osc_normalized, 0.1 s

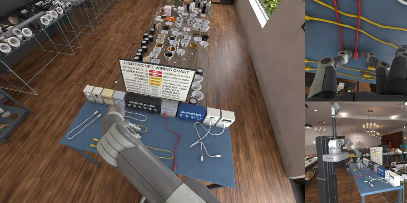R 94 653 24, -5 -1 -100, 73 -69 -3, 22, tips 0 -24 176, 30 121 160, 0 22 178, -30 125 156. Base. Head 48 54. Camera -11 210 968, 39 44 -81, 75 -67 0

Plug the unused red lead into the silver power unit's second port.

[0.000, 0.000, 0.000, 0.000, 0.000, 0.000, 0.77, 0.000, 0.027, 0.001, 0.000, -0.009, 0.009, 0.000, -0.027, -0.003, 0.000, 0.000, 0.000, 0.000, 0.000, 0.000, 0.000, 0.000]
